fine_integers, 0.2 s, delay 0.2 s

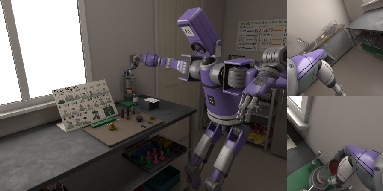R 251 -789 211, 0 0 -100, 56 -83 0, 52, tips 15 12 124, 24 79 125, 6 79 125, -10 42 56. L 329 452 322, 0 0 -100, -100 -9 0, 96, tips 15 12 123, 21 -106 124, 4 -106 125, -13 -107 122. Base. Camera 980 881 611, -44 -85 -29, -88 47 -3
25073,-78851,21120,30032,9206,-41,5203,1465,1193,12446,2404,7876,12512,634,7917,12511,-987,4230,5608,32902,45214,32157,23142,-21231,2,9600,1509,1199,12309,2107,-10568,12423,400,-10622,12529,-1252,-10689,12155,0,0,0

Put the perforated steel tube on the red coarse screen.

25119,-78788,19706,30039,9205,-44,3738,1571,2955,12234,2284,6956,12408,636,6978,12311,-984,4194,5626,32892,45243,32148,23142,-21230,6,9600,1509,1199,12309,2106,-10567,12423,400,-10621,12529,-1252,-10689,12155,-12,1,-2
